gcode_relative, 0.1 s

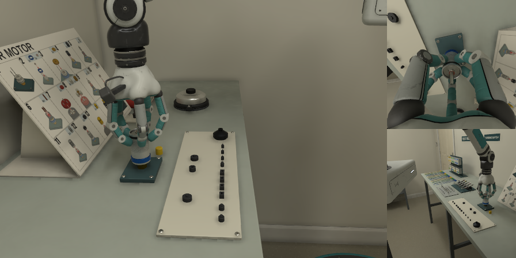R 547 379 934, -1 0 -100, 71 -70 0, 33, tips 0 -25 146, 23 -9 146, 16 19 146, -13 20 146, -23 -6 145. Camera 161 889 1212, 42 -82 -39, -90 -44 -3

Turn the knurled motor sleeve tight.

G91 G1 X0.0 Y0.0 Z0.0 A-0.3 B-0.3 C-11.1 S17.8
M100 (thumb) 0.0 1.0 -1.0
M100 (index) -1.1 2.1 -1.9
M100 (middle) -2.1 -0.6 -2.0
M100 (ring) -0.1 -2.5 -2.0
M100 (little) 2.0 -0.2 -1.1
